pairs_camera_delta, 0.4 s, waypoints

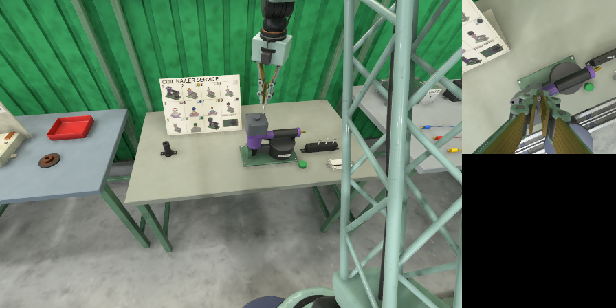R 143 -234 899, 1 68 73, 90 31 -30, 7. Camera 815, 0 -68 -73

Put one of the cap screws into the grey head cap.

position x=+0 y=+6 z=+7 rotation rx=+0.1 ry=+0.0 rz=+0.0 grip=-7
